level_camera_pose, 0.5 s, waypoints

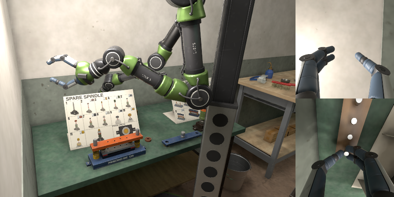R -278 628 1351, 0 100 0, 70 0 -72, 4, tips 0 -10 145, 12 11 146, -12 10 146. L -341 204 757, -100 -4 -1, -4 100 0, 50, tips 0 35 145, 12 -33 146, -12 -33 147. Base. Camera 1489, 2 37 93, 100 -4 0
R430657588500600500570500428004t500500500i500500500m500500500 L415551439400496499496600500050t500500500i500500500m500500500 B500500500

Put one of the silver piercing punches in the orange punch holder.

R425613567502600510586503450000t500502499i500499500m500499500 L415551439400496499496600500051m500499500
